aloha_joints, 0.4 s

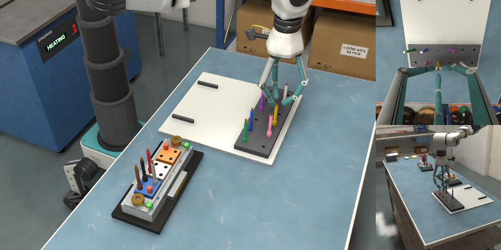R joints 61 22 -71 70 62 -87 -17, 672 -139 107, 0 0 -100, 47 88 0, 20, tips 0 -16 199, 14 8 199, -14 8 199. Torso joints 510. Base. Camera 868 -935 754, -37 64 -67, 89 46 -5
[1.070, 0.381, -1.247, 1.223, 1.090, -1.521, -0.301, 0.11, 0.000, -0.016, 0.199, 0.014, 0.008, 0.199, -0.014, 0.008, 0.199, 0.510, 0.000, 0.000, 0.000]

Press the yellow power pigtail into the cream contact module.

[1.059, 0.375, -1.249, 1.213, 1.083, -1.508, -0.296, 0.06, 0.000, -0.012, 0.199, 0.010, 0.006, 0.199, -0.010, 0.006, 0.199, 0.510, 0.000, 0.000, 0.000]
